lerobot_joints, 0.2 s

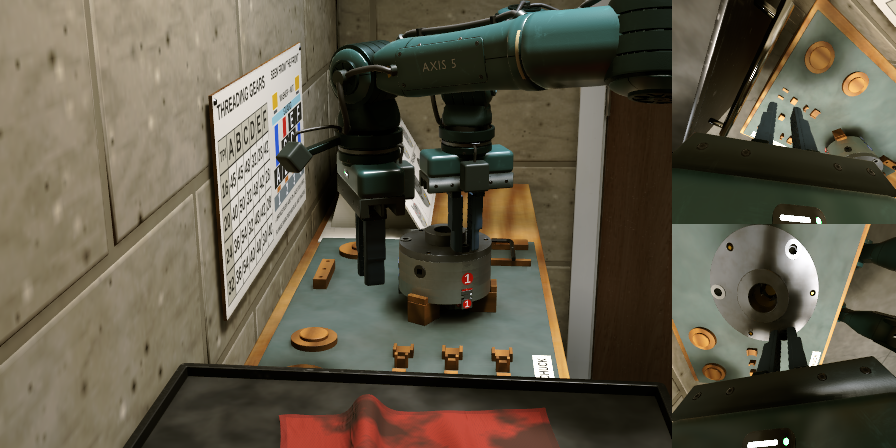R joints 94 6 -95 86 94 -86 150, 434 47 126, 0 -1 -100, -94 -33 0, 11. L joints 112 44 -118 84 107 -81 55, 527 280 169, 0 0 -100, 36 -93 0, 21. Torso joints 425. Base. Camera 406 1196 505, 16 -94 -30, -99 -16 -3
{"right_j1.pos": 93.7, "right_j2.pos": 6.1, "right_j3.pos": -95.5, "right_j4.pos": 86.0, "right_j5.pos": 93.8, "right_j6.pos": -85.5, "right_j7.pos": 150.2, "right_grip.pos": 10, "left_j1.pos": 112.3, "left_j2.pos": 43.8, "left_j3.pos": -117.8, "left_j4.pos": 83.6, "left_j5.pos": 107.2, "left_j6.pos": -80.6, "left_j7.pos": 55.3, "left_grip.pos": 19, "t1.pos": 425.0, "forward.pos": 0.0, "left.pos": 0.0, "turn_left.pos": 0.0}

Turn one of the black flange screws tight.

{"right_j1.pos": 94.0, "right_j2.pos": 6.0, "right_j3.pos": -96.4, "right_j4.pos": 85.9, "right_j5.pos": 94.3, "right_j6.pos": -84.7, "right_j7.pos": 167.0, "right_grip.pos": 0, "left_j1.pos": 112.0, "left_j2.pos": 43.8, "left_j3.pos": -117.9, "left_j4.pos": 83.7, "left_j5.pos": 107.0, "left_j6.pos": -80.2, "left_j7.pos": 55.4, "left_grip.pos": 19, "t1.pos": 428.3, "forward.pos": -0.1, "left.pos": 0.1, "turn_left.pos": 0.0}
